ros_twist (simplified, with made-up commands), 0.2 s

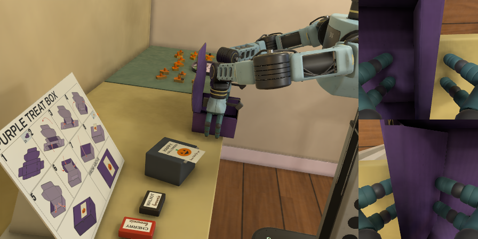R 454 -114 872, 1 0 -100, 2 100 0, 37, tips 19 -26 111, 19 27 111, -19 27 111, -19 -26 111. L 460 103 862, 0 6 -100, 2 100 6, 63, tips 19 40 123, 19 -40 123, -19 -41 123, -19 39 123. Base. Camera 409 1276 1406, 14 -91 -40, -98 -19 8

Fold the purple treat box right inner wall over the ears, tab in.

right_twist: {linear: {x: 0.000, y: 0.000, z: 0.000}, angular: {x: 0.00, y: 0.00, z: 0.00}}
right_gripper: {position: 0.037}
right_thumb: {thumb_x: 0.000, thumb_y: 0.008, thumb_z: -0.005}
right_index: {index_x: 0.000, index_y: 0.000, index_z: 0.000}
right_middle: {middle_x: 0.000, middle_y: 0.000, middle_z: 0.000}
right_ring: {ring_x: 0.000, ring_y: 0.012, ring_z: -0.005}
left_twist: {linear: {x: 0.000, y: 0.000, z: 0.002}, angular: {x: 0.00, y: 0.00, z: 0.00}}
left_gripper: {position: 0.072}
left_thumb: {thumb_x: 0.000, thumb_y: -0.010, thumb_z: -0.016}
left_index: {index_x: 0.000, index_y: 0.042, index_z: -0.015}
left_middle: {middle_x: 0.000, middle_y: 0.035, middle_z: -0.018}
left_ring: {ring_x: 0.000, ring_y: -0.020, ring_z: -0.017}
cmd_vel: {linear: {x: 0.000, y: 0.000}, angular: {z: 0.00}}
